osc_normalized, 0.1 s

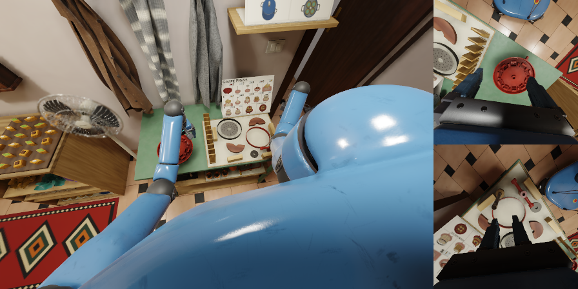R 402 -663 273, 0 1 -100, -66 75 0, 29. L 526 -74 317, 0 0 -100, 0 100 0, 94. Base. Head -28 61. Camera 88 -31 979, 43 -23 -87, -47 -88 0

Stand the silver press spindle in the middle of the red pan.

[-0.018, -0.063, -0.004, -0.001, 0.002, 0.049, 0.38, 0.000, 0.000, 0.000, 0.000, 0.000, 0.000, -1.00, 0.000, 0.000, 0.000, 0.000, 0.000]
